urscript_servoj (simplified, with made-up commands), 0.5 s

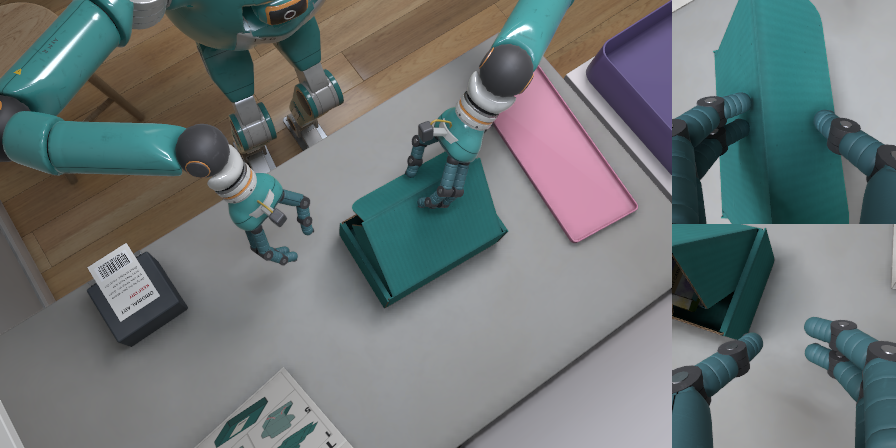R joints 106 86 -62 117 -95 63 -50, 570 -195 973, 51 29 -81, 39 -92 -9, 32, tips 0 -25 146, 12 24 147, -12 24 147. L joints 110 58 -58 90 -77 71 -134, 589 27 989, 17 -56 -81, -95 12 -28, 49, tips 0 32 145, 12 -33 146, -12 -35 146. Torso joints 373. Base. Camera 834 -281 1948, -25 15 -96, 48 88 1
right: servoj([1.8451, 1.5040, -1.0827, 2.0484, -1.6496, 1.1017, -0.8711])
right: rq_move(190)
right: set_thumb([0.000, -0.025, 0.146])
right: set_index([0.012, 0.024, 0.147])
right: set_middle([-0.012, 0.024, 0.147])
left: servoj([1.9184, 1.0063, -1.0050, 1.5764, -1.3461, 1.2380, -2.3343])
left: rq_move(156)
left: set_thumb([0.000, 0.032, 0.145])
left: set_index([0.012, -0.033, 0.146])
left: set_middle([-0.012, -0.035, 0.146])
set_torso([0.373])
set_base([0.000, 0.000, 0.0000])

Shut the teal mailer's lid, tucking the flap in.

right: servoj([1.8454, 1.5041, -1.0825, 2.0477, -1.6486, 1.1027, -0.8715])
right: rq_move(189)
right: set_index([0.012, 0.023, 0.147])
right: set_middle([-0.012, 0.025, 0.147])
left: servoj([1.7547, 1.1528, -1.0689, 2.0608, -2.0668, 0.9038, -2.0655])
left: rq_move(203)
left: set_thumb([0.000, 0.024, 0.144])
left: set_index([0.012, -0.025, 0.145])
left: set_middle([-0.012, -0.026, 0.146])
set_base([0.000, 0.000, -0.0001])
